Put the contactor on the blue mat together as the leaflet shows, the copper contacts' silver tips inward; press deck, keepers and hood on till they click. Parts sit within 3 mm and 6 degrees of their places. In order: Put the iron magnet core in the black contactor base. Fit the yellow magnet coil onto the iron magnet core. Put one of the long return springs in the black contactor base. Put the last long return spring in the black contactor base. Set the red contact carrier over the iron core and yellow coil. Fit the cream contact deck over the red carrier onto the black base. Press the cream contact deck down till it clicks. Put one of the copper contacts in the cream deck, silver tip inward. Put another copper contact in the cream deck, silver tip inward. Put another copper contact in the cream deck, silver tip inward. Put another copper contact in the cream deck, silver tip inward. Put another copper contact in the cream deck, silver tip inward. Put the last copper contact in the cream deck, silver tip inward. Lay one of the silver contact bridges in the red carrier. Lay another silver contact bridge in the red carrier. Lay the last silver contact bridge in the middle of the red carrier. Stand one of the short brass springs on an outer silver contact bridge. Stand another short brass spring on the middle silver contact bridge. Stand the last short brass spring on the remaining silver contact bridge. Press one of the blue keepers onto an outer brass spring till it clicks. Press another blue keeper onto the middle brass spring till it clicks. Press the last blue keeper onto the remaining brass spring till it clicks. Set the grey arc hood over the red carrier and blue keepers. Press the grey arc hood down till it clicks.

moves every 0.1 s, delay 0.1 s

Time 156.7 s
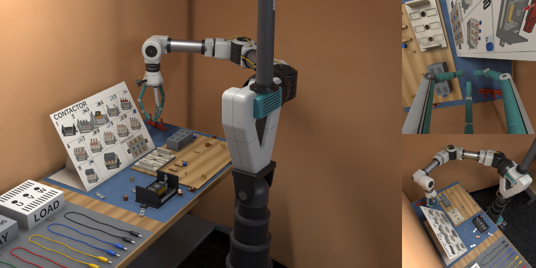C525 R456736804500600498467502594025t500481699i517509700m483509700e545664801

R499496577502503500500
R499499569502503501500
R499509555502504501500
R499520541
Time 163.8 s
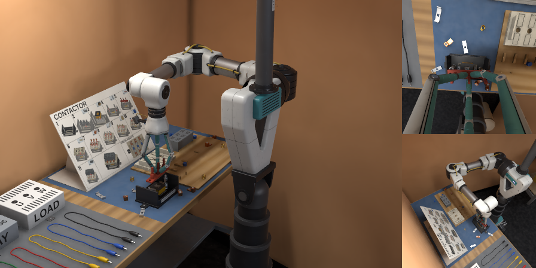C525 R467740691500600501584500554008t500490699i509505699m490506700e499666773

hold
hold
hold
hold
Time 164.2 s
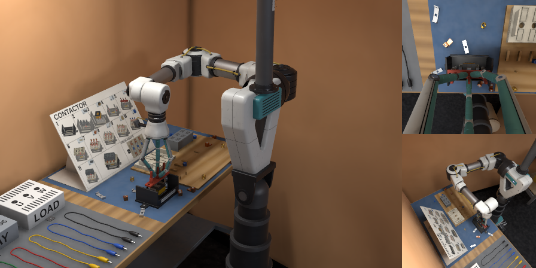C525 R467741691500600500586500552008t500490699i509505699m490506700e499666773

hold
R500500499
Ri488495495m513492494
hold
R500499499
hold
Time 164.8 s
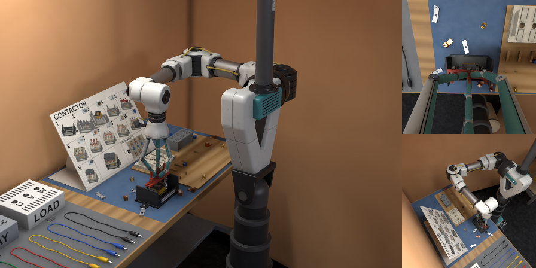C525 R467742691500600500585500552008t500490699i509505699m490505699e499666773

hold
R499499499499498498500
R499500500498496497500
R499501500
